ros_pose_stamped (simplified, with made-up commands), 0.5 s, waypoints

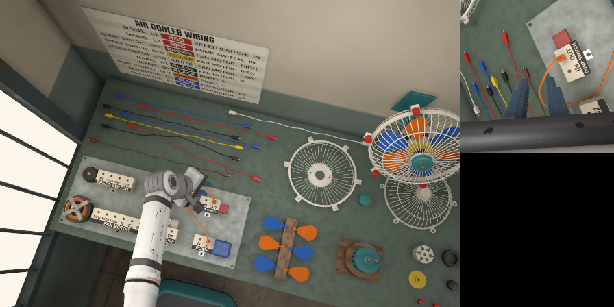R 624 4 154, 22 -41 -89, -86 35 -38, 22. Base. Camera 455 -116 1255, 26 6 -96, 24 -97 0
pose: {position: {x: 0.6243, y: 0.0038, z: 0.1536}, orientation: {x: 0.516, y: -0.822, z: 0.239, w: 0.016}}
gripper: {position: 0.0221}
base: {forward: 0.0000, left: 0.0000, turn_left: 0.000}

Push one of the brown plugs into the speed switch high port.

pose: {position: {x: 0.6870, y: 0.0186, z: 0.1214}, orientation: {x: 0.589, y: -0.731, z: 0.307, w: 0.155}}
base: {forward: 0.0000, left: -0.0001, turn_left: 0.001}
